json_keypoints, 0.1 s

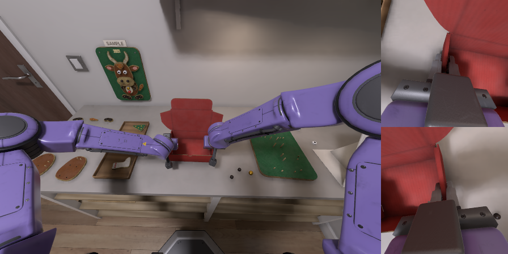R 512 -106 38, 43 -1 -90, -4 -100 0, 13. L 545 101 40, 69 -3 -72, -3 -100 1, 17. Base. Head 0 45. Camera 130 0 562, 71 0 -71, 0 -100 0
{"right": {"points": [461.3, -104.7, 147.0, 513.0, -89.7, 38.5, 511.8, -122.9, 38.4]}, "left": {"points": [462.1, 104.2, 125.8, 544.9, 82.3, 39.8, 546.1, 119.3, 39.5]}, "base": [0.0, 0.0, 0.000], "head": [0.000, 0.786]}

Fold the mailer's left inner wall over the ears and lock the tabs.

{"right": {"points": [462.4, -104.8, 144.5, 513.7, -96.3, 35.8, 513.1, -116.3, 35.8]}, "left": {"points": [464.2, 103.3, 115.8, 547.1, 89.3, 28.8, 548.1, 119.4, 30.2]}}
